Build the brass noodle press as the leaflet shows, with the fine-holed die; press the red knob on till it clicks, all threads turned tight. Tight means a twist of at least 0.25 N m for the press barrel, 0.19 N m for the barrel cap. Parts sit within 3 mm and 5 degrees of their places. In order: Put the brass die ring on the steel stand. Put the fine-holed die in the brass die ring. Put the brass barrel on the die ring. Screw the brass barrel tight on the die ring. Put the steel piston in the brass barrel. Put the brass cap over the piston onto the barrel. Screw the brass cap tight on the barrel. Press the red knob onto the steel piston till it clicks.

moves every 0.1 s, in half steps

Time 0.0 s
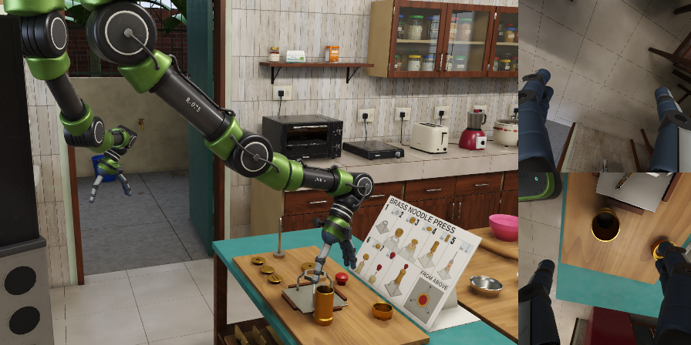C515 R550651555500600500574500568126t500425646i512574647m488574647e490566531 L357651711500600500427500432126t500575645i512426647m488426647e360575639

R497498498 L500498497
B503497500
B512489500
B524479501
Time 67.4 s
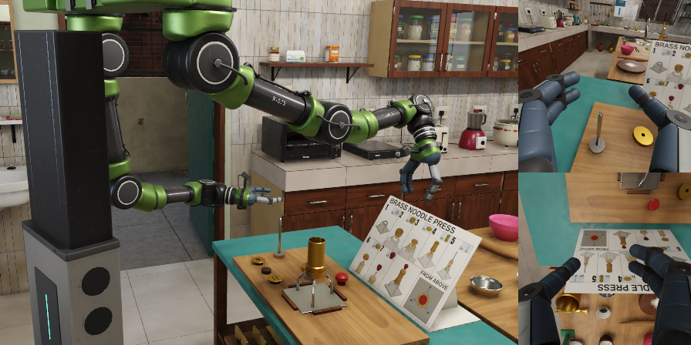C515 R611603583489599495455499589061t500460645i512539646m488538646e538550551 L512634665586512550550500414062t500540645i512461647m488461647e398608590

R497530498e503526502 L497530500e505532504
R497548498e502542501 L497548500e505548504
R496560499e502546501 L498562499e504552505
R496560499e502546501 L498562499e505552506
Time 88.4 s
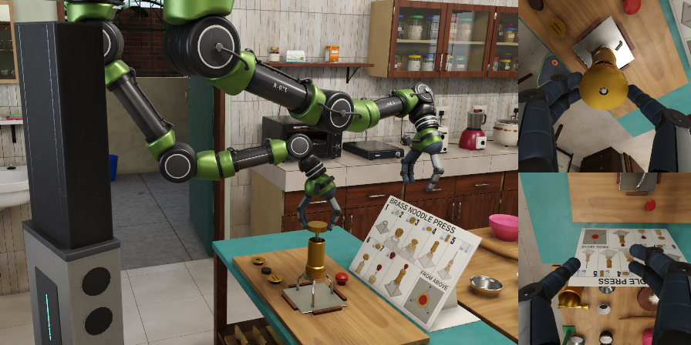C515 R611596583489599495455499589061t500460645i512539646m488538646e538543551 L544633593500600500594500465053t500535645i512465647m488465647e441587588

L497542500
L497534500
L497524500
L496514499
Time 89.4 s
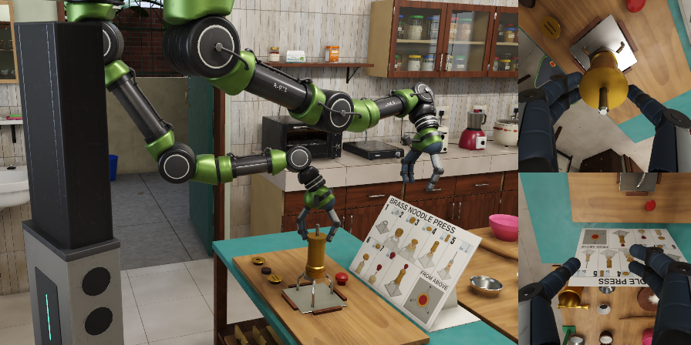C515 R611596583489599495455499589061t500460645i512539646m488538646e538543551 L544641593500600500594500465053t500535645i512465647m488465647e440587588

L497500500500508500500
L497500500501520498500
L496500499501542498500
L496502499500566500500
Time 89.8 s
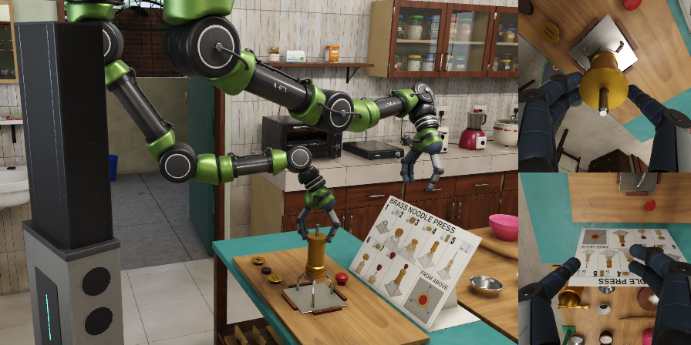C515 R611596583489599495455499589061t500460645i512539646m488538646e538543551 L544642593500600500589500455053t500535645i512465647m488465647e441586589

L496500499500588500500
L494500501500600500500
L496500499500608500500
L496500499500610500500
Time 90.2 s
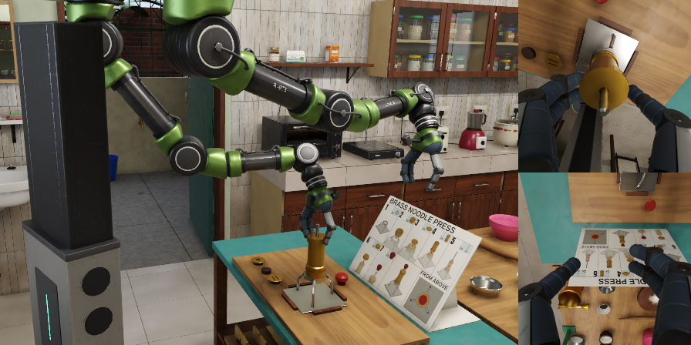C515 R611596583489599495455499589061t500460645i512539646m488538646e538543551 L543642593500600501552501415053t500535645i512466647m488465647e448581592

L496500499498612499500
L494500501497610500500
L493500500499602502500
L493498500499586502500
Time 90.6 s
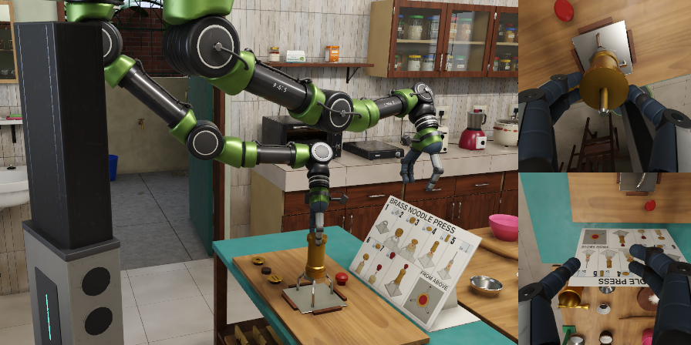C515 R611596583489599495455499589061t500460645i512539646m488538646e538543551 L543642593501600500498500400053t500535645i512466647m488465647e461569595

L494498498500562500500
L494498498500534500500
hold
hold
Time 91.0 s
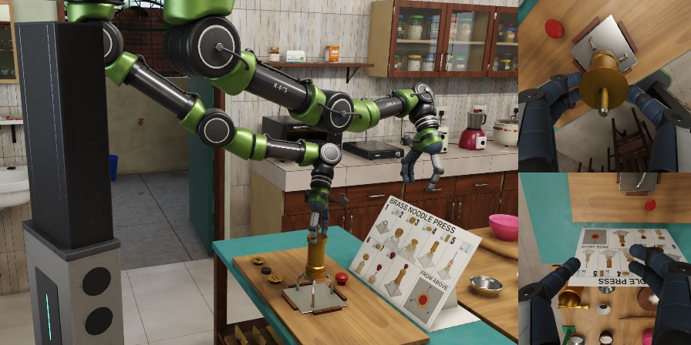C515 R611596583489599495455499589061t500460645i512539646m488538646e538543551 L543642593500600500464500407053t500535645i512466647m488465647e466562595

hold
hold
L496496499
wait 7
L493498500t500493499i500507499m500507499
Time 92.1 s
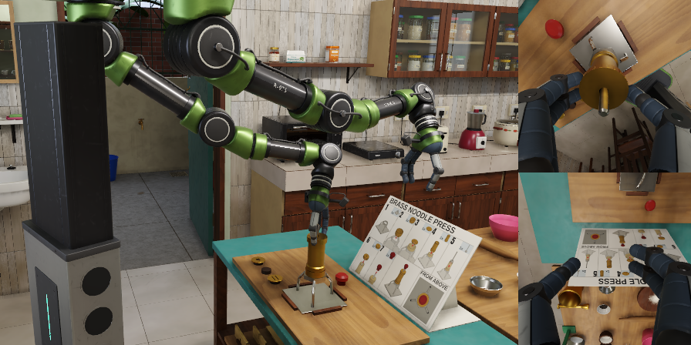C515 R611596583489599495455499589061t500460645i512539646m488538646e538543551 L543642593500600500464500407053t500535645i512466647m488465647e467562595

L494500498t500498500i500502500m500502500
L494502498503488500500t500501500i500499500m500499500
L494502498506470499500t500502500i500498500m500498500
L494502498514440498500t500503500i500497500m500497500
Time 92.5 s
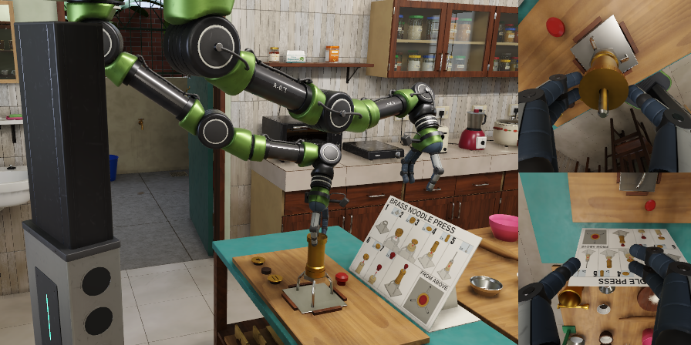C515 R611596583489599495455499589061t500460645i512539646m488538646e538543551 L543642593500600502470502405056t500537645i512464647m488463647e465564594

L492502497520416497500t500504500i500495500m500496500
L494500495521412498500t500506500i500494500m500495500
L495498496517422500500t500504500
L497498498512450501500
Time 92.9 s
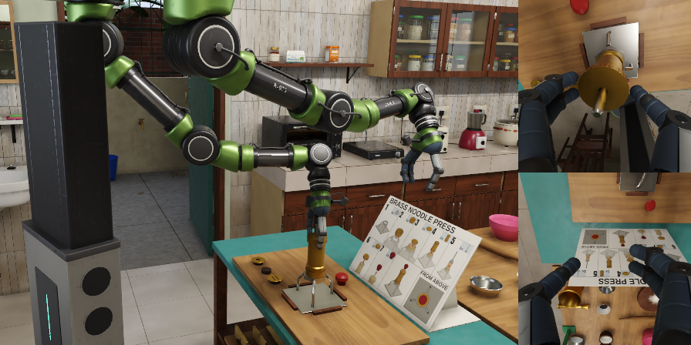C515 R611596583489599495455499589061t500460645i512539646m488538646e538543551 L543643593497599513517513402066t500542645i512459647m488459647e456575591

hold
hold
hold
hold
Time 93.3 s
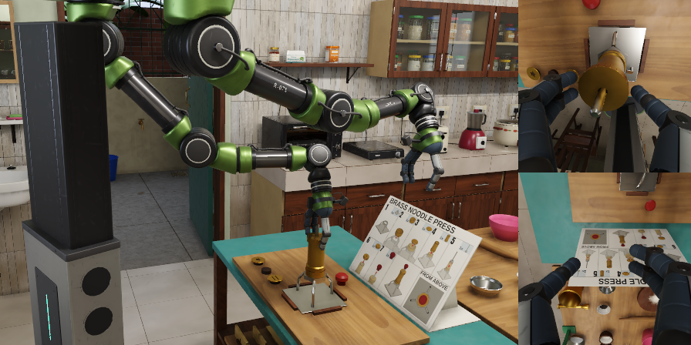C515 R611596583489599495455499589061t500460645i512539646m488538646e538543551 L543643593495599515527516405067t500543645i512458647m488458647e455576590

hold
hold
Lt500496501i500504500m500504500
Lt500495500i500505500m500505500
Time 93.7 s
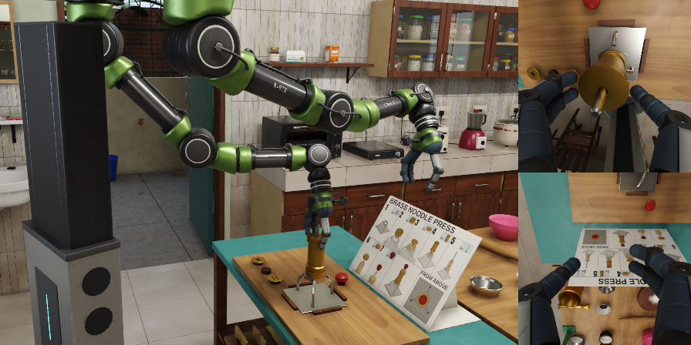C515 R611596583489599495455499589061t500460645i512539646m488538646e538543551 L543643593495599515527516405066t500542646i512458647m488459647e455576590

Lt500495500
L497498500500502500500t500495500i500505500m500505500
L497498500500514500500t500495500i500505500m500505500
L496498499500534500500t500499500i500505500m500505500
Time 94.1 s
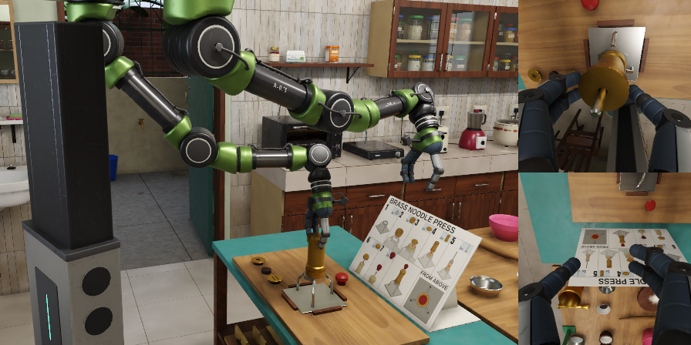C515 R611596583489599495455499589061t500460645i512539646m488538646e538543551 L543643593496599515523516404055t500536646i512464647m488465647e455576590

L494498501500566500500t500497499i500502499m500502499
L493498500500594500500t500490498i500507499m500507499
L493498500498616499500t500483497i500511498m500511498
L493498500498628499500t500482496i500513498m500513498
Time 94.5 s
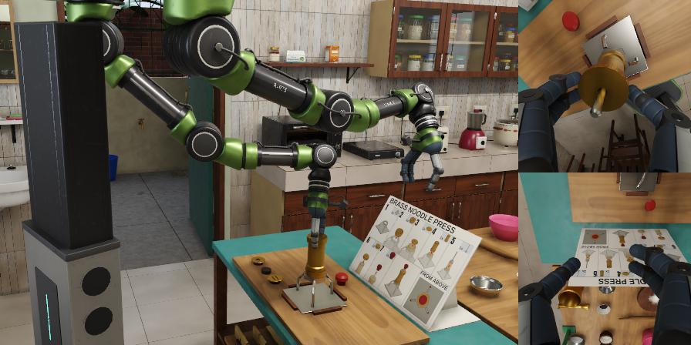C515 R611596583489599495455499589061t500460645i512539646m488538646e538543551 L543643593505599515469516406053t500535645i512464647m488465647e459571590

L494496501500634500500t500482496i500515497m500514497
L494496501500636500500
L494496501500636500500
L494496501499636502500
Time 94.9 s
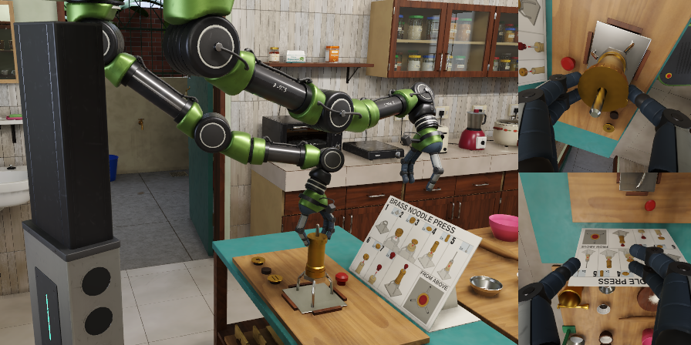C515 R611596583489599495455499589061t500460645i512539646m488538646e538543551 L543643593515599507411516457052t500534645i512464647m488466647e465565589

L494496501502636501500
L494496501502636501500
L494496501502636501500
L494496501502636501500
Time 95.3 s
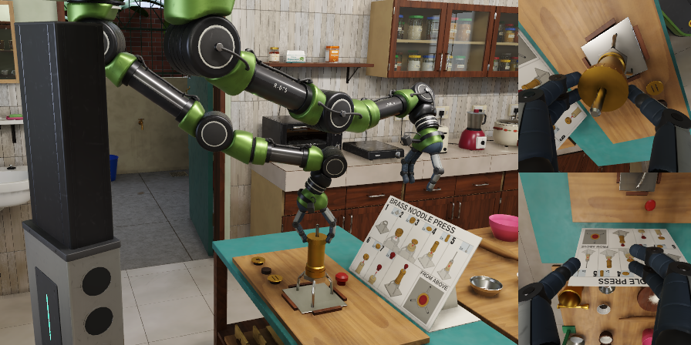C515 R611596583489599495455499589061t500460645i512539646m488538646e538543551 L543643593515599494407516534052t500534645i512465647m488466647e467563586

L496498502501638498500
L496498502501638498500
L497498500501638498500
L497498500501636498500
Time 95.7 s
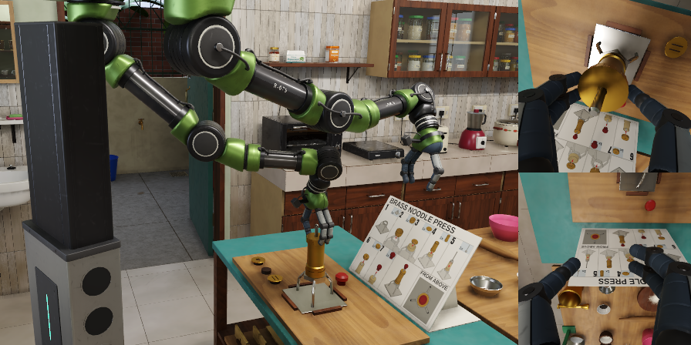C515 R611596583489599495455499589061t500460645i512539646m488538646e538543551 L543643593505599484461517590052t500534645i512465647m488466647e461570584

L500498500501636498500
L500498500502636497500
L498498499501638496500
L498498499500638497500
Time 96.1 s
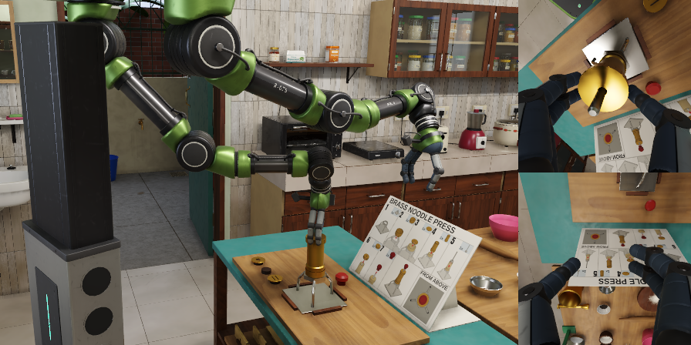C515 R611596583489599495455499589061t500460645i512539646m488538646e538543551 L543643593493599485538516591052t500535645i512465647m488466647e454577583

L498498499500636497500
L498498499500632497500
L498498499498616496500
L498498499498594496500
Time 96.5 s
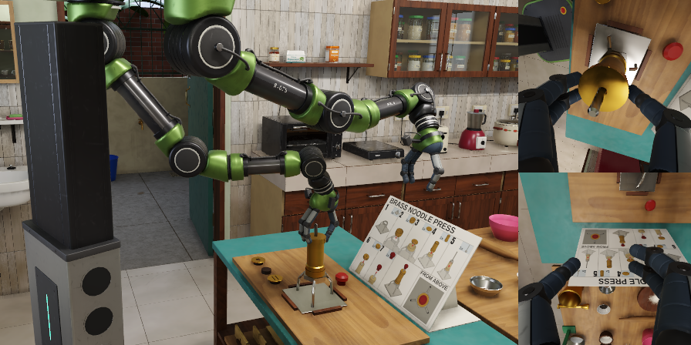C515 R611596583489599495455499589061t500460645i512539646m488538646e538543551 L543643593485599493586516548052t500535645i512465647m488466647e449581585

L498498499498558499500
L497498500498528499500
hold
hold
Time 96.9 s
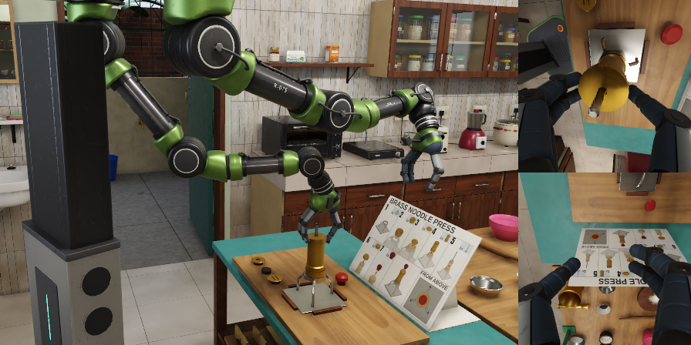C515 R611596583489599495455499589061t500460645i512539646m488538646e538543551 L543643593485599497596516524052t500535645i512465647m488466647e448582585

hold
Lt500487497i500511498m500511498
Lt500496500i500504500m500504500
L494498501500484500500t500501500i500499500m500499500
L494498501500464500500t500502500i500498500m500498500
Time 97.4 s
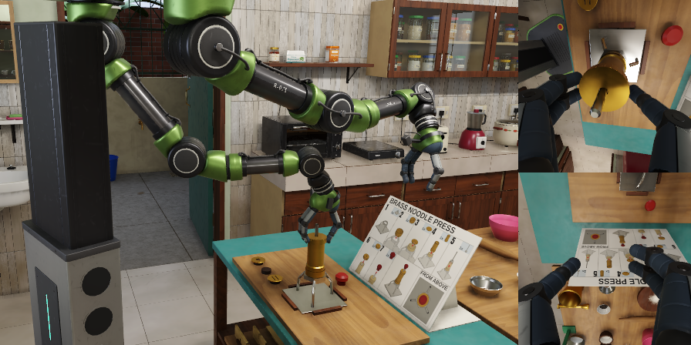C515 R611596583489599495455499589061t500460645i512539646m488538646e538543551 L543643593485599496595516528056t500537645i512464647m488465647e448582585

L494498501500432500500t500502500i500496500m500496500
L496498502498404499500t500503500i500495500m500495500
L495498504500382500500t500504500i500495500m500494500
L495498504500372500500t500504500
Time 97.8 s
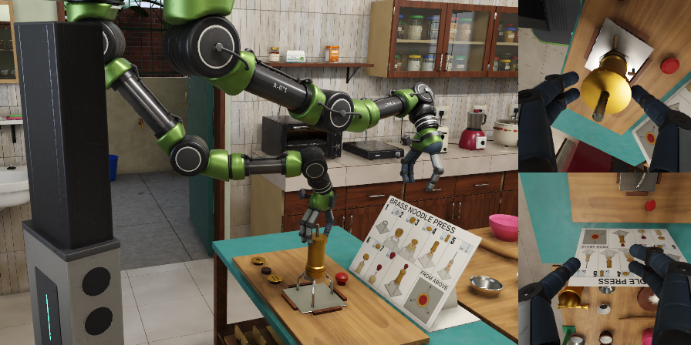C515 R611596583489599495455499589061t500460645i512539646m488538646e538543551 L543643594488599489572517568064t500541645i512460647m488460647e450580584

L496496502501366498500t500503500
L497496500503366500500t500501500
L496498499503364500500
L494496501502364501500t500499500
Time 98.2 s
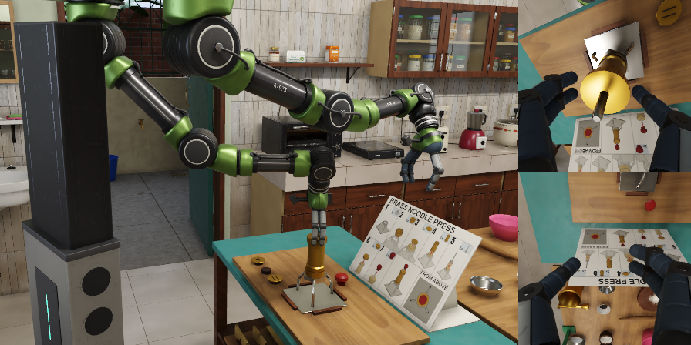C515 R611596583489599495455499589061t500460645i512539646m488538646e538543551 L543643593499599484502516599068t500544645i512458647m488458647e456575583

L494498501500364500500
L494496501500364500500
L493496500502364501500
L493496500502366501500
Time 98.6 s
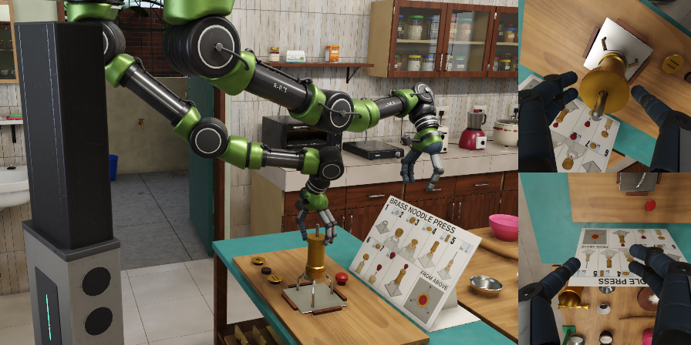C515 R611596583489599495455499589061t500460645i512539646m488538646e538543551 L543643593513599490423516562068t500543645i512458647m488458647e463568584

L493496500502366501500
L494498498500366500500
L494496498500364500500
L494498498499364502500
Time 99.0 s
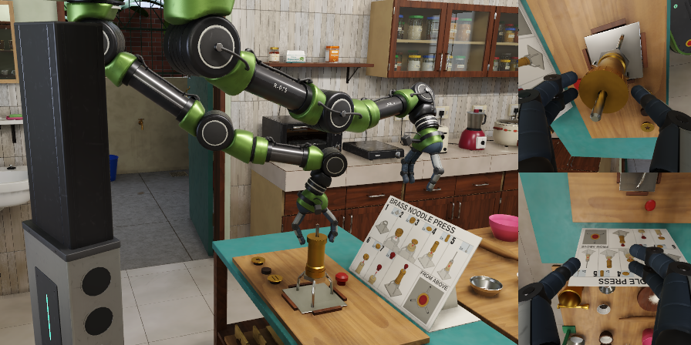C515 R611596583489599495455499589061t500460645i512539646m488538646e538543551 L543643593516599502402516489068t500543645i512458647m488458647e467563587

L494496498499364502500
L494496498499364502500
L494496498500364500500
L495498496498364499500
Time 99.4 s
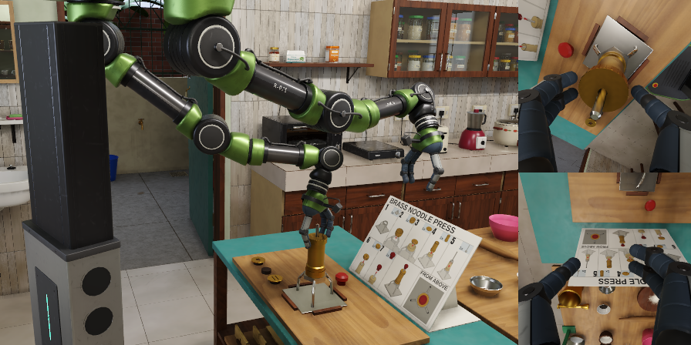C515 R611596583489599495455499589061t500460645i512539646m488538646e538543551 L543643593509599513440516421068t500543645i512458647m488458647e464566590

L497498498498364499500
L498498499498368499500
L497498500498384499500
L497498498498408499500
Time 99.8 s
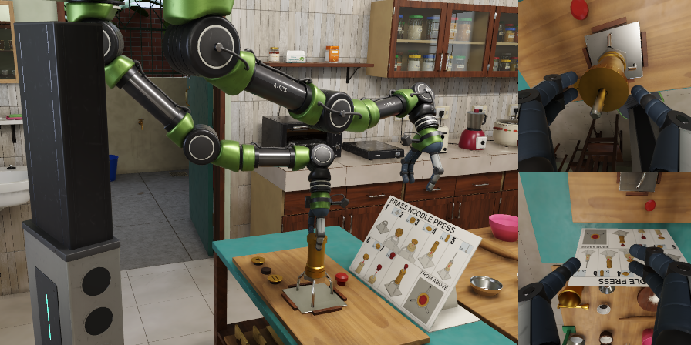C515 R611596583489599495455499589061t500460645i512539646m488538646e538543551 L543643593500599516502516401068t500543645i512458647m488458647e457574590

L496498499498442499500
hold
hold
hold
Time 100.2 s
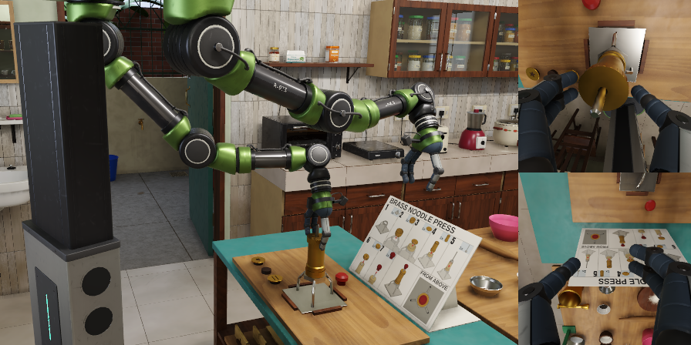C515 R611596583489599495455499589061t500460645i512539646m488538646e538543551 L543643593496599515527515405068t500543645i512458647m488458647e454576590

hold
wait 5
Lt500495500i500505500m500505500
hold
Lt500495500i500505500m500505500
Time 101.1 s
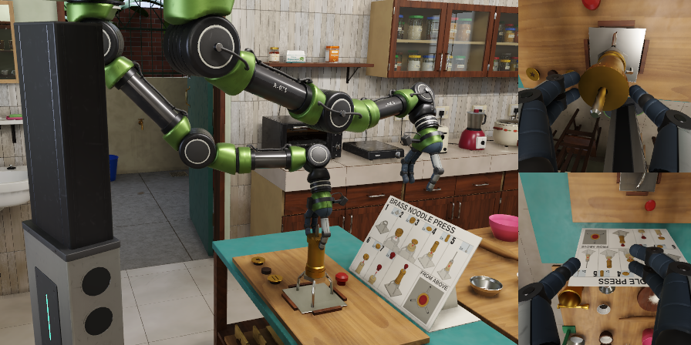C515 R611596583489599495455499589061t500460645i512539646m488538646e538543551 L543643593496599515527515405060t500539645i512462647m488462647e454576590

L497498500500502500500t500495500i500505500m500505500
L494498501500516500500t500495500i500505500m500505500
L494498501500534500500t500500501i500501500m500505500
L494500501500566500500t500499500i500501500m500501500
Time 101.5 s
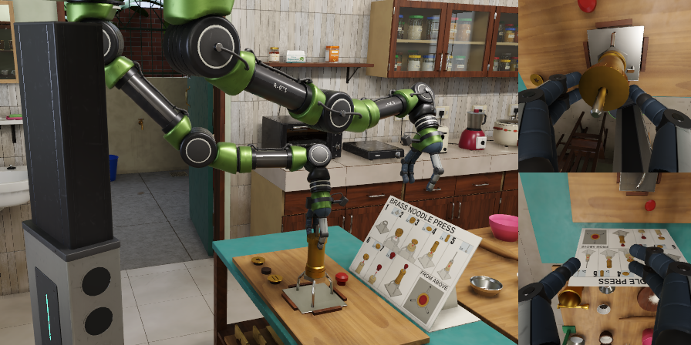C515 R611596583489599495455499589061t500460645i512539646m488538646e538543551 L543643593498599515515516402056t500538646i512464647m488466647e455576590

L494500501500594500500t500492499i500506499m500504499
L494498501500616500500t500485496i500511498m500509498
L493498500500628500500t500481495i500514497m500513497
L494498501500634500500
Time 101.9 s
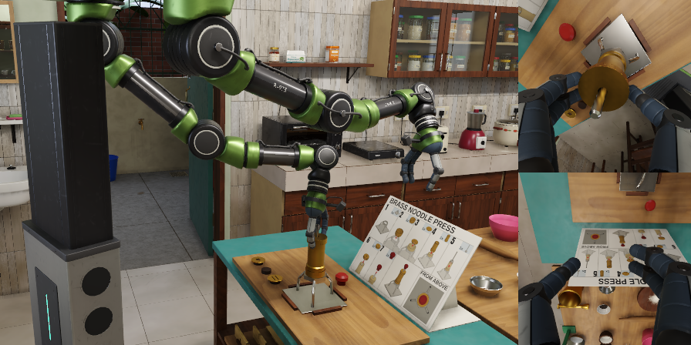C515 R611596583489599495455499589061t500460645i512539646m488538646e538543551 L543643593508599514451516414052t500535645i512465646m488466646e461570590

L494496501499636502500i500515497m500513497
L494496501499636502500
L494496501500636503500
L494496501502636501500
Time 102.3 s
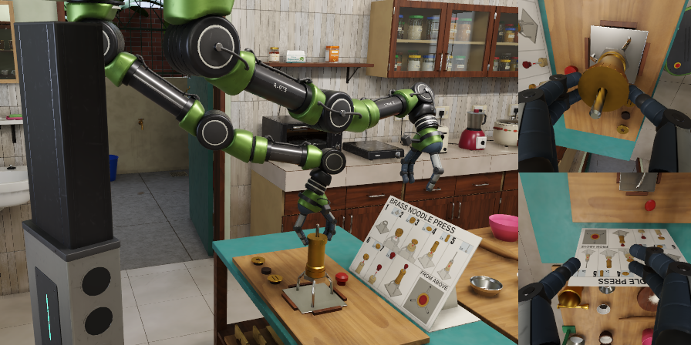C515 R611596583489599495455499589061t500460645i512539646m488538646e538543551 L543643594515599505407516466052t500535645i512465646m488466646e467563589

L493496500502636501500
L494496501500636500500
L494496501500636500500
L494496501503638500500
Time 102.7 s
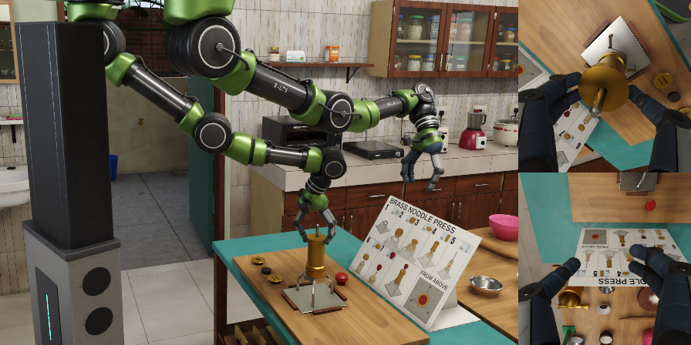C515 R611596583489599495455499589061t500460645i512539646m488538646e538543551 L543643594513599491416516552052t500535645i512465646m488466646e466564586

L496498502503638500500
L496498502503638500500
L498498503501636498500
L499498502501636498500
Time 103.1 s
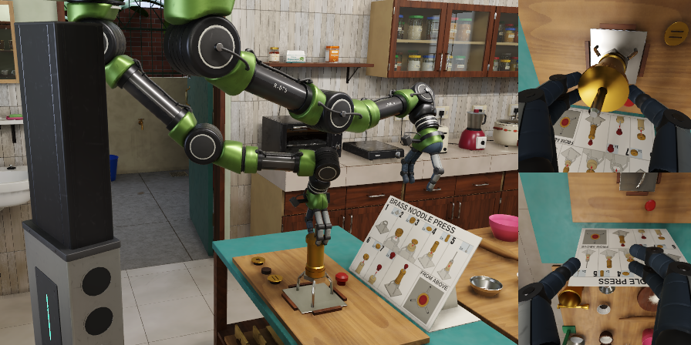C515 R611596583489599495455499589061t500460645i512539646m488538646e538543551 L543643594503599484479517596052t500535645i512465646m488466646e460572584

L499498502501636498500
L498498499501636498500
L498498499500636497500
L498498499500636497500
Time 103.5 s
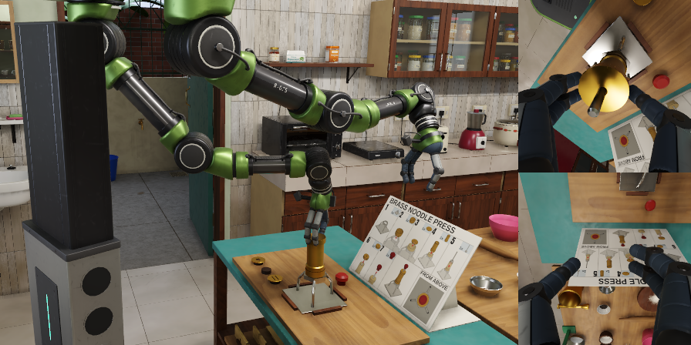C515 R611596583489599495455499589061t500460645i512539646m488538646e538543551 L543643593490599487555517582052t500535645i512465646m488467646e453578584

L498498499500634497500
L498498499500618497500
L498498499498594496500
L497498500498558496500
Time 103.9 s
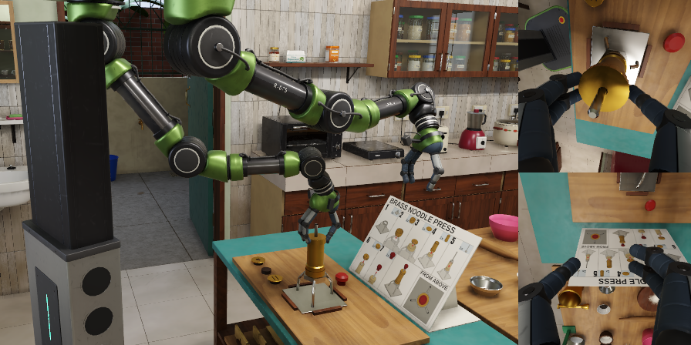C515 R611596583489599495455499589061t500460645i512539646m488538646e538543551 L543643593484599496594516531052t500535645i512465646m488467646e449582585

hold
hold
hold
L497496500500500500500
hold
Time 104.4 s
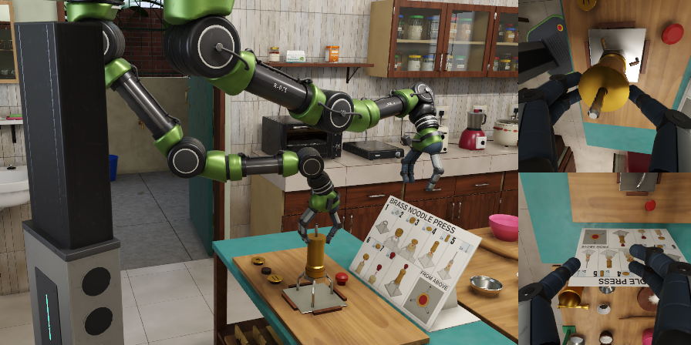C515 R611596583489599495455499589061t500460645i512539646m488538646e538543551 L543643593485599496596516524052t500535645i512465646m488467646e448582586

Lt500491499i500507499m500506499
Lt500500499i500501500m500500501
L496498502498492499500t500501500i500498500m500498500
L496498502498476499500t500502500i500497500m500497500
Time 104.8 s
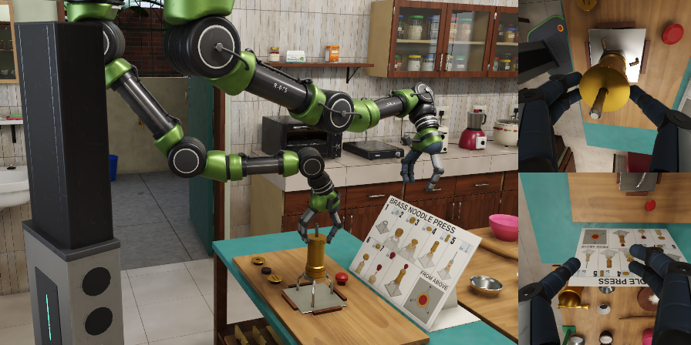C515 R611596583489599495455499589061t500460645i512539646m488538646e538543551 L543643593485599496596516525056t500538644i512465647m488466647e448582585

L495498504500450500500t500502500i500496500m500496500
L494498501500418500500t500504500i500494500m500494500
L494498501500392500500t500505501
L496498502501376498500i500497500m500496500
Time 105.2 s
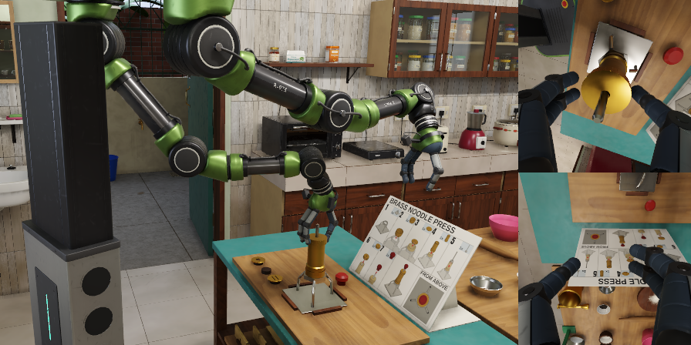C515 R611596583489599495455499589061t500460645i512539646m488538646e538543551 L543644594487599490578517561065t500542645i512459647m488460646e449581585

L496496502501368498500t500501500
L496498502503366500500t500499500
L496496502502364501500
L496498502502364501500
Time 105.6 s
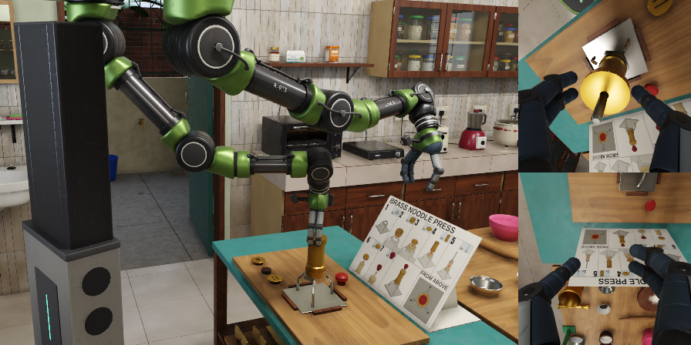C515 R611596583489599495455499589061t500460645i512539646m488538646e538543551 L543643594498599484512516598068t500543645i512458647m488458646e455576583

L494496501500364500500
L494496501501364498500
L493496500502366501500
L493496500502366501500
